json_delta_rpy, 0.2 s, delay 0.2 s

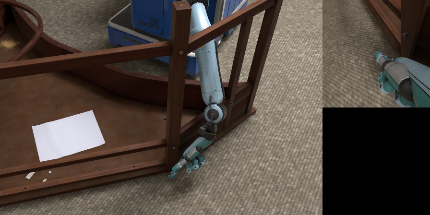R 916 576 91, 54 59 -60, 22 -79 -58, 0, tips 66 124 88, 24 50 75, 5 183 121, -12 45 70, -28 44 65. Camera 1666 823 1287, -60 -34 -72, -51 86 2

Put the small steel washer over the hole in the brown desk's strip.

{"arm": {"position": {"x": -1.5, "y": -4.1, "z": -2.6}, "rotation": {"roll": 0.3, "pitch": 0.3, "yaw": 0.0}}}
